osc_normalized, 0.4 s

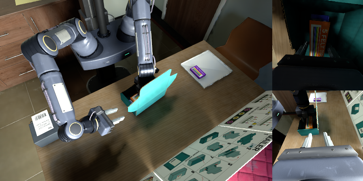R 574 -215 167, -10 83 -54, 99 12 0, 40. L 478 -10 29, 0 0 -100, 99 12 0, 67. Base. Camera 865 -319 847, -44 30 -85, 53 85 2

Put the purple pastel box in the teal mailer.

[0.002, -0.001, -0.001, 0.000, 0.000, 0.000, 0.27, -0.004, 0.028, 0.272, 0.002, 0.003, 0.013, -0.22, 0.000, 0.000, 0.000]
